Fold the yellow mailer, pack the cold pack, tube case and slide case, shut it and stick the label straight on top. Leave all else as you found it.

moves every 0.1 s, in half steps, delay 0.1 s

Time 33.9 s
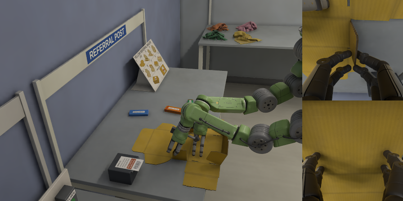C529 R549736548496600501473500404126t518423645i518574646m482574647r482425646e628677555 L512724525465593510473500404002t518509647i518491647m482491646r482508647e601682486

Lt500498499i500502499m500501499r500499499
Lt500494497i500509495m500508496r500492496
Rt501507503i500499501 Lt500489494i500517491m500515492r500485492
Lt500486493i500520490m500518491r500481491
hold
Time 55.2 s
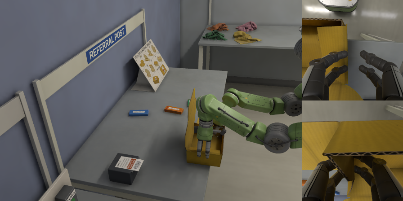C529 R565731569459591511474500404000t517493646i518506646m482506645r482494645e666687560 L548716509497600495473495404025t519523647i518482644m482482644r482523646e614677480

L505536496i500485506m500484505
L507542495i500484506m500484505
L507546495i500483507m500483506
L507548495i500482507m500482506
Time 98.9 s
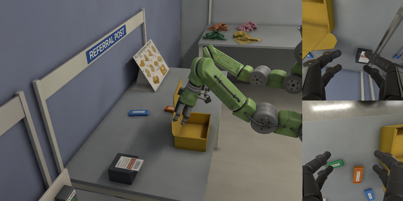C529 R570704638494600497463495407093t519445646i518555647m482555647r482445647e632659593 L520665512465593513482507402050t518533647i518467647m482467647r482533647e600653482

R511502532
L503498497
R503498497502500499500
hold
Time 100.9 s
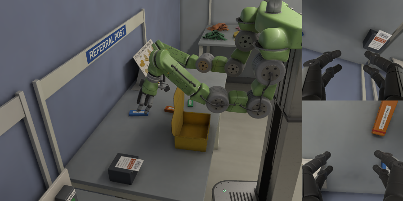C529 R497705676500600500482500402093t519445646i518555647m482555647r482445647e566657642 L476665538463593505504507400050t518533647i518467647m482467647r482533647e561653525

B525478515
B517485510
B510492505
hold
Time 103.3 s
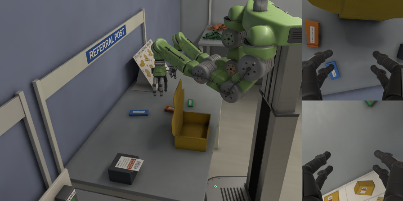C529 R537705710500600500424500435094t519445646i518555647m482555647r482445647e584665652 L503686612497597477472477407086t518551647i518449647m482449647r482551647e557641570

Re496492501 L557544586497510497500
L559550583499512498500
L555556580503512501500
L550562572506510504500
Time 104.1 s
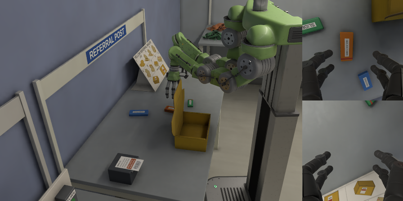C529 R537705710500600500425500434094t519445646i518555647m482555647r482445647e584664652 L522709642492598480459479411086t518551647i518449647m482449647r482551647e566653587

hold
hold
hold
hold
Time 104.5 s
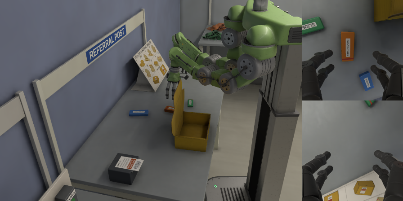C529 R537705710500600500425500434094t519445646i518555647m482555647r482445647e584664652 L522709642492598481459479411086t518551647i518449647m482449647r482551647e566653587

hold
R503496497 L501498496
hold
hold
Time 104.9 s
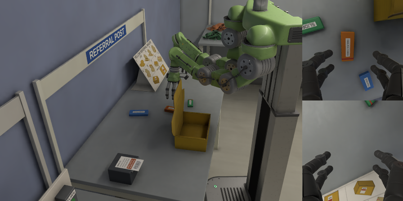C529 R537705710500600500425500434094t519445646i518555647m482555647r482445647e584664652 L522709642492598481459479411086t518551647i518449647m482449647r482551647e566653587

hold
L509544495505502515500t500493500i500505500m500505500r500495500e525560481
L514590491512502528500i500511500m500510500r500490500e546602461
L511610490510500522500t500495500i500505500m500505500r500490500
R503494497500500500500 L505596496506500511500t500499500i500505500m500505500r500495500
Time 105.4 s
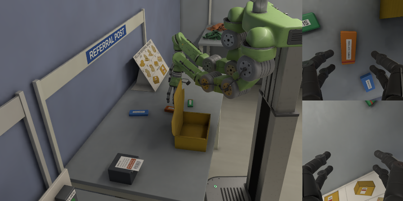C529 R537705710500600500425500434094t519445646i518555647m482555647r482445647e584665652 L523722641480597486461479410073t518545647i518456647m482455647r482545647e573668581

L503564497i500503500m500504500r500497500
Lt500499500
Lt500497500m500502500
R501498497 Lt500498500i500503500m500503500r500497500
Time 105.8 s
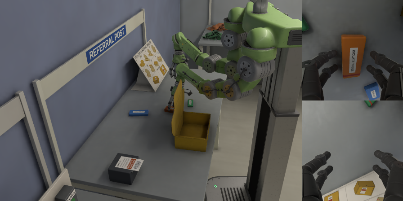C529 R537705710500600500425500434094t519445646i518555647m482555647r482445647e584665652 L523733641478597487461479410069t518544647i518459646m482459647r482541647e573671580

Lt500493500i500511499m500510499r500489499
Lt500488499i500519497m500518497r500481497
Lt500484497i500522495m500522495r500478495
Lt500484497i500520495m500520495r500480495
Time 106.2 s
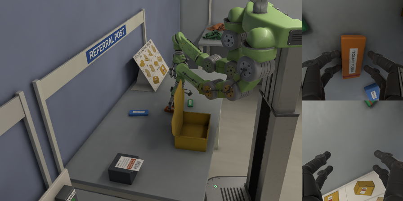C529 R537705710500600500425500434094t519445646i518555647m482555647r482445647e584665652 L523733641478597487461479410046t518535646i518472645m482472645r482527645e573671580

Lt500485497i500517496m500517496r500482495
Lr500481495
hold
Li500517496m500517496
Lt500487497
hold
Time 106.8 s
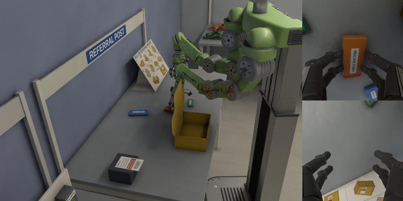C529 R537705710500600500425500434094t519445646i518555647m482555647r482445647e584665652 L523733641478597487461479410043t518532646i518473645m482473645r482527646e573671580

R501498496 L501494497
R485498482500490500500 L501462497
R468498462500480500500e491488486 L499422496e499488503
R445496439500476500500 L492396490496496495500
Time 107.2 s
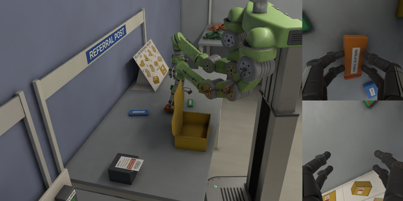C529 R534705706500600500430500429094t519445646i518555647m482555647r482445647e583664651 L523725641477597487461479410035t518527645i518476645m482475645r482528647e573670580

R426496422500474500500 L485386480490490489500
R418498416500474500500 L472386467494486489500
R418498416500476500500 L463392456499486492500
R419498414499478503500 L459398444504486494500
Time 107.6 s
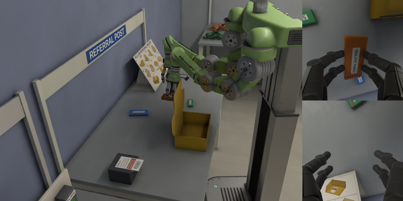C529 R516705689501600500444501417094t519445646i518555647m482555647r482445647e576663646 L517702634485597483467479408035t518527645i518476645m482475645r482528647e567658581

R419496414499480503500 L454404435508484499500
R422496415499480503500 L452412428513482502500
R420498416501478502500 L448416423518480502500
R420500416501478502500 L446424417521480505500
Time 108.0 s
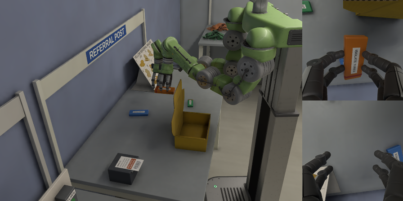C529 R498705671501600501459501409094t519445646i518555647m482555647r482445647e566663641 L507682620487599492480489403035t518527645i518476645m482475645r482528647e562650571

R420500416498478501500 L443430414524478509500
R418500416499478503500 L442434412530472513500
R418504416499478503500 L445438415533470516500
R421508417499476503500 L463454437531476517500
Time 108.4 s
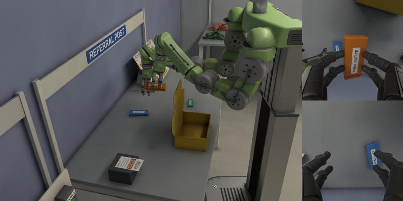C529 R480706652501600500474501403094t519445646i518555647m482555647r482445647e553660636 L493668602477597511499511401035t518527645i518476645m482475645r482528647e558652558

R424512422499474503500 L481470462527480516500
R444522441499476503500e454482478 L492486482514488510500
R466528463499480503500e473496484 Le523476479
R485518482499488504500 Le524468483
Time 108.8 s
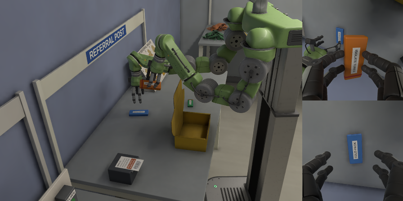C529 R467710639502600500492500400094t519445646i518555647m482555647r482445647e542657631 L490664597469593520507523403035t518527645i518476645m482475645r482528647e558658554

Le524466483
R503498501 Le524468483
Le524468483
hold
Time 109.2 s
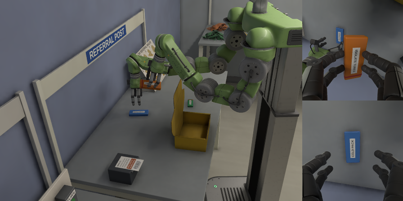C529 R466711638500600500494500400094t519445646i518555647m482555647r482445647e543658631 L490664598469593520507523403035t518527645i518476645m482475645r482528647e558658554

hold
R502514499t500506500i500497500m500498500r500502500
R502532499t500508500i500492500m500492500r500508500 L504496499501500502500
R502552499i500490500m500490500r500510500
R500566500t500502500i500495500m500495500r500504500
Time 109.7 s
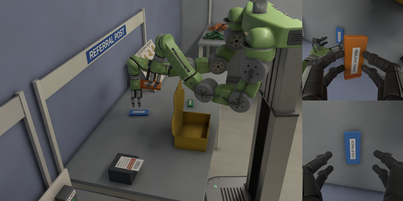C529 R466716638500600500494500400082t519451646i518550647m482551647r482449647e543661631 L490664598468593520507523403035t518527645i518476645m482475645r482528647e558658554

R501574497i500496500m500496500r500504500
R501570497500500500500i500498500
R504558499t500502500
R502540499t500500501i500498500m500498500
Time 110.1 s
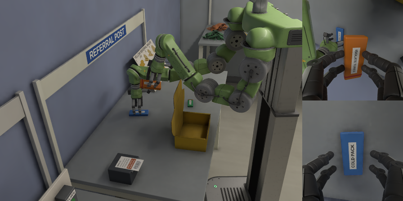C529 R466732638501600500494500400077t519452646i518545647m482545647r482454647e542665631 L490664598468593520507523403035t518527645i518476645m482475645r482528647e558658554

R504520499t500505500i500491499m500491499r500509499
Rt500502500i500500499m500499500r500501500
Rt500505500i500495500m500494500r500507500 L501500497
Rt500502500m500497501r500503501
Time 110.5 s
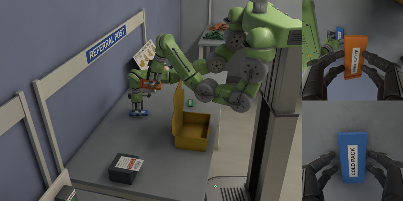C529 R465736638500600500494500400069t519456647i518540646m482541646r482458646e542666631 L490664598468593520507523403035t518527645i518476645m482475645r482528647e558658554

Rt500507500i500491501m500492501r500509501
Rt500511500i500488500m500488500r500512500
Rt500512500i500488500m500488500r500512500
Rt500512500i500495500m500489500r500512500
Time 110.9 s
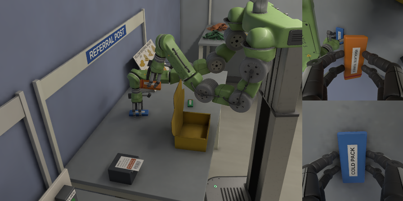C529 R465736638500600500494500400050t519465647i518532647m482534647r482465647e542666631 L490664598468593520507523403035t518527645i518476645m482475645r482528647e558658554

Rt500505500i500495500m500495500r500505500
Rt500505500i500496500m500495500r500505500
Rt500504499i500494499m500494499r500505499
Rt500511497i500486496m500485496r500515496
Rt500517494i500477492m500476492r500524492
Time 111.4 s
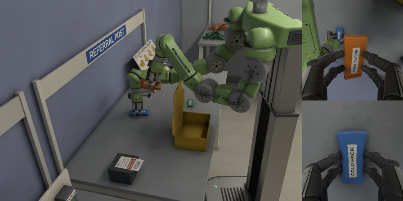C529 R465736638500600500494500400038t519473647i518527647m482527647r482472647e542666631 L490664598468593520507523403035t518527645i518476645m482475645r482528647e558658554

Rt500517494i500476492m500476492r500524492
Rt500512497i500483495m500483495r500517495
Rt500506500i500493499m500493499r500507499
Rt500502501i500499502m500498501r500503501
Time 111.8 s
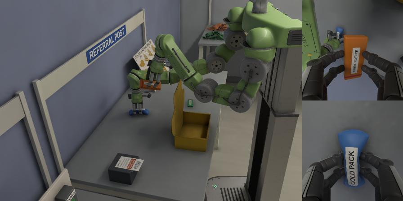C529 R466736639500600500494500400010t518485643i518511642m482512642r482487643e542666631 L490664598468593520507523403035t518527645i518476645m482475645r482528647e558658554

Ri500500502m500499501r500502501
Rt500501500i500500501m500499500r500502500
Rt500501500i500499500m500499500r500501500
Rt500501500i500499500m500499500r500501500
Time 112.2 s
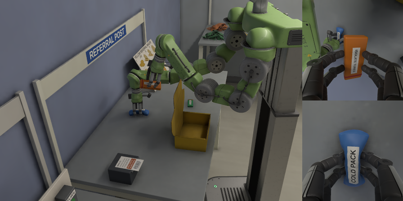C529 R466736638500600500494500400016t518483646i518515646m482516645r482483645e542666631 L490664598468593520507523403035t518527645i518476645m482475645r482528647e558658554

R502476499t500501500i500500501m500499500r500501500 L495486504
R502440499t500501500m500499500r500501500e498494501 L483466512500502500500e482460510
R506412504i500499500m500499500r500501500e496498501 L467442522e472430516
R518406515500504500500t500502500 L455420528500502500500
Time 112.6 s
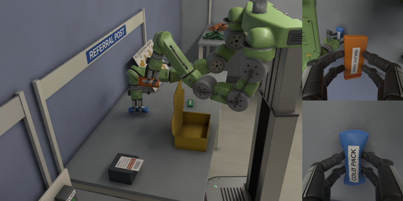C529 R466725639500600500494500400021t518482647i518519647m482519647r482481647e543666631 L486658601469593520506523403035t518527645i518476645m482475645r482528647e554650557

R532416531500508500500t500502500i500498499 L448406533499502503500
R547436549499510498500 L447404535
R550454553499512498500 L454416531501502502500
R540468543499510498500 L465434523501504502500
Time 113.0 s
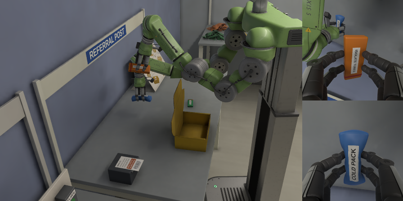C529 R474711648499600500486499401023t518481647i518520647m482520647r482480647e549666635 L474639608470593519505522402035t518527645i518476645m482475645r482528647e544629564

R526482525501506497500 L481460511
Re510462503 L496482499e506464494
R505496496
Re506466500
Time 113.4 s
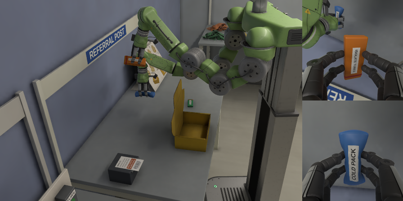C529 R477709652500600500484500401023t518481647i518520647m482520647r482480647e550665636 L471634610469593520503522402035t518527645i518476645m482475645r482528647e543621564

Re506468500 L504498499
hold
L502498499
hold
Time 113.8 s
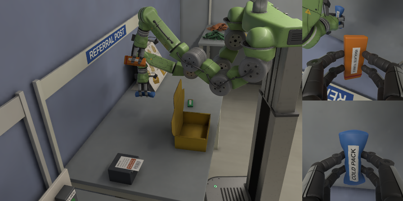C529 R477709652501600500484500401023t518481647i518520647m482520647r482480647e551664636 L471634610469593520503522402035t518527645i518476645m482475645r482528647e543621564

L502496495
R503486497e498490501 L504488494e497492499
R504474499e498478501 L505476496e498480501
R502470499e496474501 L504472499e496476501
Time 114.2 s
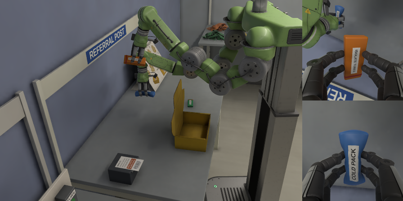C529 R477707652501600500484500401023t518481647i518520647m482520647r482480647e551662636 L471631610469593520503522403035t518527645i518476645m482475645r482528647e543619564

R502482499e496482501 L504482499e496484501
hold
hold
hold
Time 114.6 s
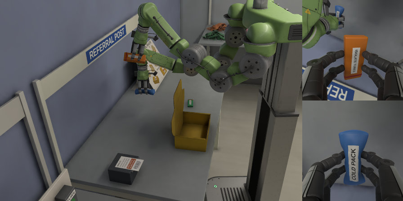C529 R477705652500600500484500401023t518481647i518520647m482520647r482480647e551660636 L471629610469593520503522402035t518527645i518476645m482475645r482528647e543617564

R503496497
hold
B496502498
B488507493
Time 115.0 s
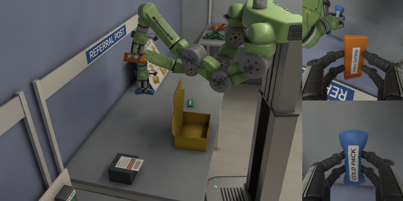C529 R477705652501600500484500401023t518481647i518520647m482520647r482480647e551660636 L471629610469593520503522402035t518527645i518476645m482475645r482528647e544617564

B477513486
B466519480
B457525475
B451529471
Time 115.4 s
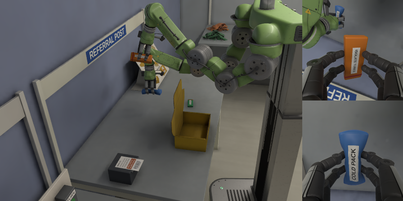C529 R495705652501600500478500402023t518481647i518520647m482520647r482480647e569660631 L487630611470593522498522402035t518527645i518476645m482475645r482528647e557617560

B448531469
B447531468
R496502499500502500500 B448530469
R496500501 B452527471
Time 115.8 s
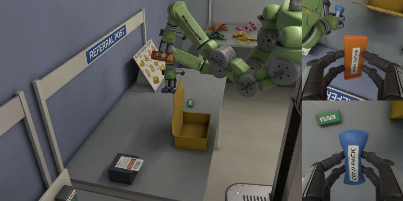C529 R523704648500600500470500405023t518481647i518520647m482520647r482480647e589660624 L511629608472593524489522403035t518527645i518476645m482475645r482528647e572617553

B459523475
B468518480
B478513487
B490506494
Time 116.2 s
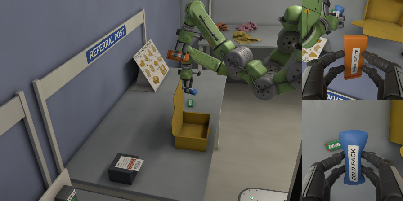C529 R546704645500600500462500407023t518481647i518520647m482520647r482480647e613660614 L531629605473593526482522404035t518527645i518476645m482475645r482528647e590617545

hold
hold
hold
hold
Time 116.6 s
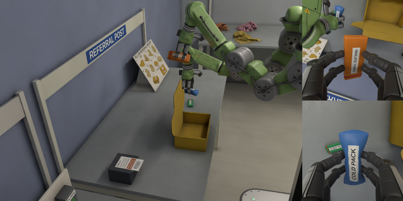C529 R545705645501600500462500408023t518481647i518520647m482520647r482480647e613660614 L529630606474593526482522404035t518527645i518476645m482475645r482528647e590617545

hold
hold
hold
hold
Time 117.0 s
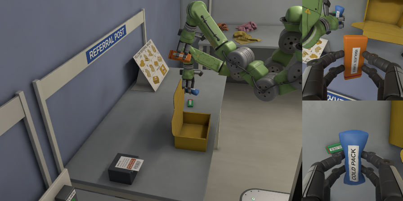C529 R546704645500600500462500408023t518481647i518520647m482520647r482480647e614660614 L531629605474593526482522404035t518527645i518476645m482475645r482528647e591617545

hold
hold
hold
hold
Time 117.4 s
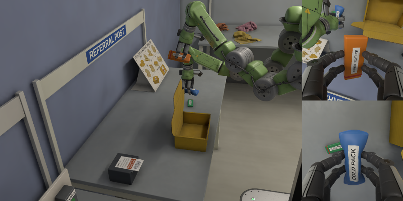C529 R545705645500600500462500408023t518481647i518520647m482520647r482480647e614660614 L530629606474593526482522404035t518527645i518476645m482475645r482528647e591617545

R516494490500484500500
R530496483500466500500
R551498463501448502500
R564498442503434503500
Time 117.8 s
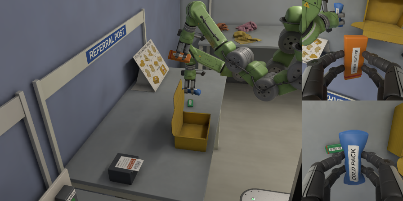C529 R551705641499600500485500401023t518481647i518520647m482520647r482480647e620662610 L530629606474593526482522404035t518527645i518476645m482475645r482528647e591617545

R562500421504428505500
R548502405504426505500
R528502391504428505500
R510502382504430505500
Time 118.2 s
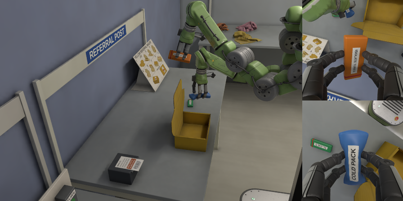C529 R561705622494600502538504408023t518481647i518520647m482520647r482480647e635667599 L531629606474593526482522404035t518527645i518476645m482475645r482528647e591617545

R490502381503434503500
R478500381503440501500
R470498383501446502500
R464498385500450500500
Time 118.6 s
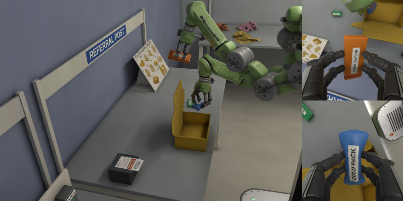C529 R557705596491600501576507435023t518481647i518520647m482520647r482480647e636667592 L531629606474593526482522404035t518527645i518476645m482475645r482528647e591617545

R457498388501452496500
R454500393501454491500
R463508418501460489500
R475514447501468489500
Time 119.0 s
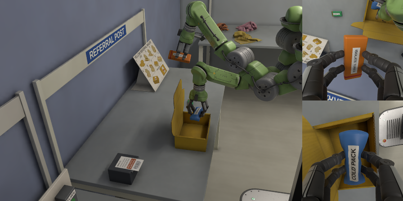C529 R548706575498600501593503464023t518481647i518520647m482520647r482480647e624662584 L531629606474593526482522404035t518527645i518476645m482475645r482528647e591617545

R490510476500482494500
R498502494
hold
hold
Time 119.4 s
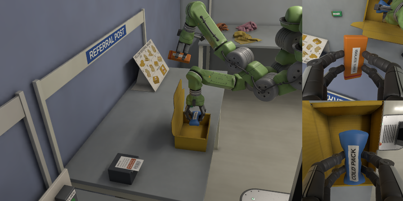C529 R546708571501600501596500472023t518481647i518520647m482520647r482480647e621661583 L531629606474593526482522404035t518527645i518476645m482475645r482528647e591617545

hold
hold
hold
R500498500
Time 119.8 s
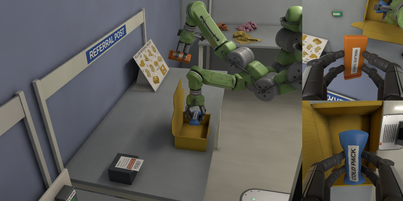C529 R546708572500600500596500472023t518481647i518520647m482520647r482480647e621661583 L531629606474593526482522404035t518527645i518476645m482475645r482528647e591617545

hold
hold
hold
R504512499
R503526497
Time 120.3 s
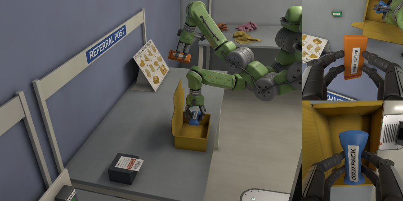C529 R546708572500600500596500472023t518481647i518520647m482520647r482480647e621662583 L531629606474593526482522404035t518527645i518476645m482475645r482528647e591617545

R499542498
R497552499
R496558499
R496558499
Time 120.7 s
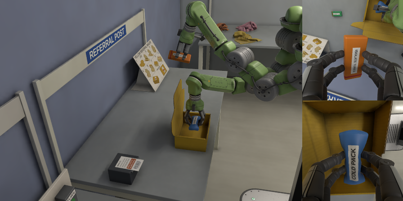C529 R546717572501600501596500472023t518481647i518520647m482520647r482480647e621666583 L531629606474593526482522404035t518527645i518476645m482475645r482528647e591617545

R496560501
R496556501
R496544501
R498532501t500502499i500497499r500502499
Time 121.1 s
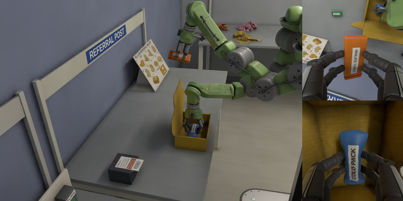C529 R544732572501600501596499472023t518481647i518520647m482520647r482480647e620671583 L531629606474593526482522404035t518527645i518476645m482475645r482528647e591617545

R502516499t500496500i500503500m500503500r500497500
Rt500486500i500514500m500514500r500487500
Rt500480500i500520500m500520500r500481500
R502502499t500483499i500519499m500519499r500482499
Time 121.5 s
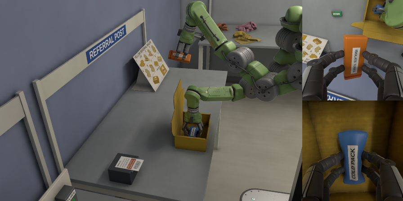C529 R544735572500600500596500472041t518471648i518528647m482528647r482472647e620672583 L531629606474593526482522404035t518527645i518476645m482475645r482528647e591617545

Ri500515499m500515499r500485499
Rt500497499i500511499m500510499r500490499
Ri500507499m500507499r500493499
hold
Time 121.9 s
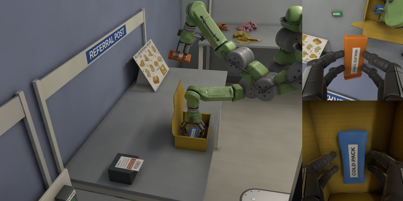C529 R544735572500600500596500472071t518458647i518545646m482545646r482456646e620672583 L531629606474593526482522404035t518527645i518476645m482475645r482528647e591617545

Ri500499500m500498500r500498500
Ri500496501m500495501
Ri500495501r500501501
Ri500495501m500495501r500503501
